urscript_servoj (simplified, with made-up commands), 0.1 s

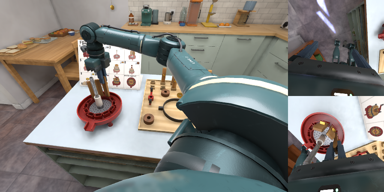R joints 89 46 -82 73 87 -97 9, 555 -317 180, 0 0 -100, 32 -95 0, 11. L joints 133 48 -109 102 -60 98 -128, 413 225 341, 0 0 -100, 0 -100 0, 110. Torso joints 375. Base. Head -50 41. Camera 84 -64 511, 49 -58 -66, -76 -65 0
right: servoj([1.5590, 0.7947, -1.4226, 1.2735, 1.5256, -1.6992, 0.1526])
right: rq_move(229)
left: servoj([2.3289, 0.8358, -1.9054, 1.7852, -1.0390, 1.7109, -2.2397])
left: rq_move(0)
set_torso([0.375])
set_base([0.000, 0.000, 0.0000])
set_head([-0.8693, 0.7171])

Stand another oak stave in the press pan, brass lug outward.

right: servoj([1.5375, 0.7972, -1.4248, 1.2763, 1.5163, -1.6773, 0.1526])
right: rq_move(241)
set_base([0.000, 0.000, -0.0002])
set_head([-0.8674, 0.7168])
